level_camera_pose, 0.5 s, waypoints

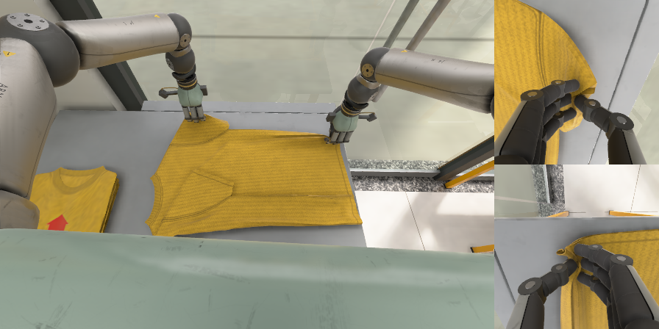R 313 671 467, -1 100 2, 5 2 -100, 3, tips 0 -8 143, 23 6 144, 0 12 147, -23 6 145. L -182 630 533, -1 100 0, -6 0 100, 1, tips 0 6 142, 23 -5 144, 0 -13 147, -23 -6 144. Base. Head 3 62. Camera 712, 0 89 47, 100 0 0
R578668367499600502505502400003t500500500i500500500m500500500r500500500 L455657383499600500494500600001t500500500i500500500m500500500r500500500 B500500500 E500500

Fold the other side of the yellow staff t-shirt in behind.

R579663363499600508505508400000t500508496i500499499m500492497r500498499 L455646373500600501494499600000t500493498i500502500m500509497r500503500
